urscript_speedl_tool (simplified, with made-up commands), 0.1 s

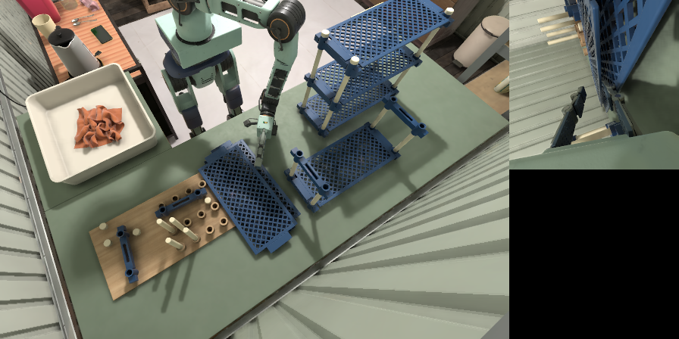R 28 899 435, -18 18 -97, 3 98 18, 40. Base. Camera 1738, 1 91 41, 100 -1 0

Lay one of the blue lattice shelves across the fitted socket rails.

speedl(in_tool([0.050, -0.018, 0.059, 0.00, 0.00, 0.00]), a=5)
rq_move(181)
set_base([0.000, 0.000, 0.00])
